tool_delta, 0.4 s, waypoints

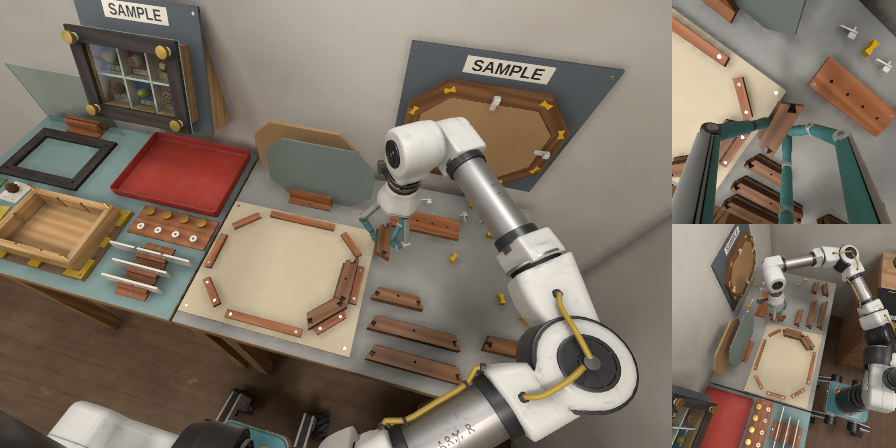R 129 669 394, 1 100 0, 99 -1 -16, 20, tips 0 -28 199, 6 9 196, -6 9 196. Base. Camera 1583, 1 84 55, 100 -1 0

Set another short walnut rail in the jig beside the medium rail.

R492411502500500428485t500529491i498479495m503478495 B500500500
